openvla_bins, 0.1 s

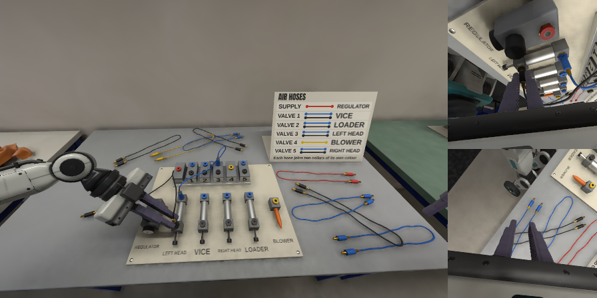R 459 144 312, -29 80 52, -51 -59 62, 27. L -150 204 426, 63 65 42, 22 -67 70, 12. Base. Head -1 44. Camera 516, 0 -72 -69

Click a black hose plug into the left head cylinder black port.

128 128 128 128 128 128 53 128 129 129 127 129 127 0 128 128 128 128 128
